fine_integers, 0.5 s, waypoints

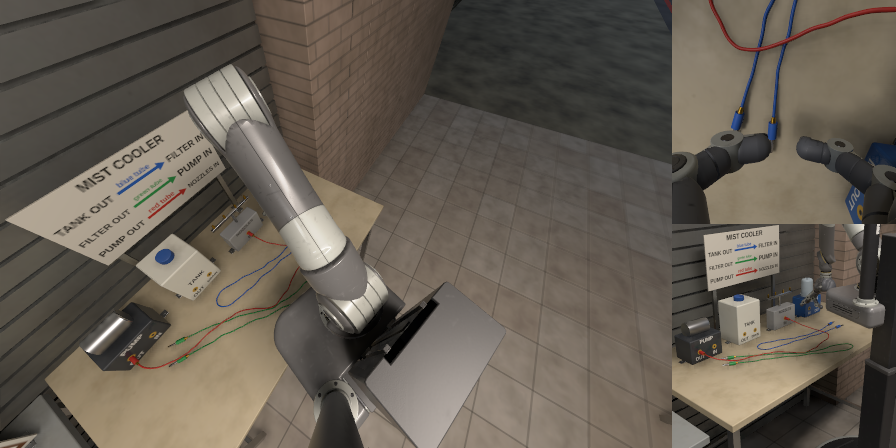R 511 -126 102, 0 -1 -100, 92 39 0, 22, tips 0 -24 158, 30 124 157, 0 22 160, -30 124 157. Base. Camera -9 109 917, 39 -37 -85, -68 -73 0
51124,-12604,10178,17300,26090,-161,2207,0,-2386,15768,3034,12448,15697,0,2151,15965,-3034,12429,15742,0,0,0

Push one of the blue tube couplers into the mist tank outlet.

50668,-16635,8866,22186,22250,-54,2228,0,-2425,15794,3034,12461,15684,0,2213,16012,-3034,12492,15706,9,0,1
